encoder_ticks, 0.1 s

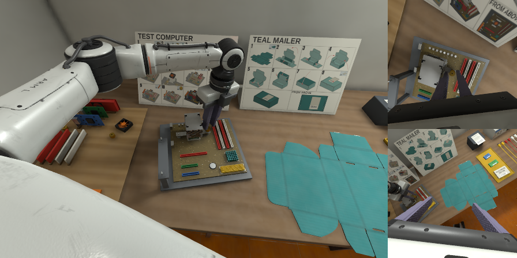R joints 120 56 -69 125 -72 107 -85, 369 -219 389, 42 3 -91, -34 -92 -19, 128. L joints 83 21 -90 71 84 -93 108, 533 141 74, -7 10 -99, 84 -54 -11, 25. Torso joints 384. Base. Camera 141 31 528, 59 26 -77, 40 -92 0
3411,2690,1265,3474,1228,3268,1085,128,2997,2284,1024,2858,3005,991,3274,25,384,0,0,2048

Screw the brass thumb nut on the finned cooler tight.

3411,2690,1265,3476,1227,3267,1085,128,2995,2285,1025,2856,3006,993,3577,25,385,0,0,2048
